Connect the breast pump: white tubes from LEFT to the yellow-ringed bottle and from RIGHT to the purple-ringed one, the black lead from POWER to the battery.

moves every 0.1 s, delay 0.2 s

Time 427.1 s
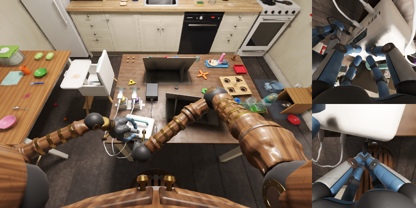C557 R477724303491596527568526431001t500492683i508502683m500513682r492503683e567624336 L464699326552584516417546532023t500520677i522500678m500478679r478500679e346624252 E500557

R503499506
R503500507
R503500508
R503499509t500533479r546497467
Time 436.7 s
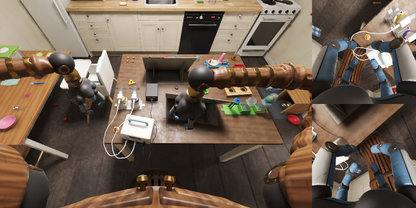C557 R535651326500600500506500400060t500460679i539500679m500540679r461500679e639579319 L412653345499600500493500600060t500540679i539500679m500460679r460500679e335552282 E500557

hold
hold
hold
hold
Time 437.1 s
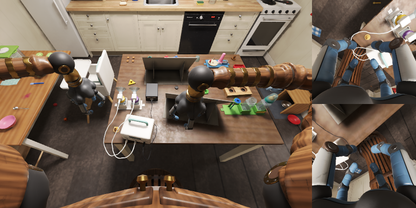C557 R535651326500600500506500400060t500460679i539500679m500540679r461500679e639579319 L412653345499600500493500600060t500540679i539500679m500460679r460500679e335552282 E500557

done
